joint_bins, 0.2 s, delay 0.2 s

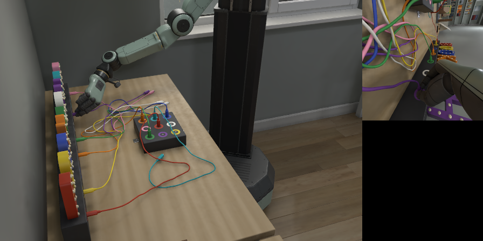R joints 59 35 37 66 -42 -150, 567 -572 65, 42 -68 -61, 85 52 0, 0, tips 21 45 147, 22 70 149, 9 54 75, -14 52 67. Torso joints 737. Base. Camera 1710 186 840, -82 -22 -53, -26 97 -1

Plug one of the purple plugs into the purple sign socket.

127 129 127 128 129 128 0 128 130 126 128 125 126 128 128 128 128 128 128 128 128 128 128
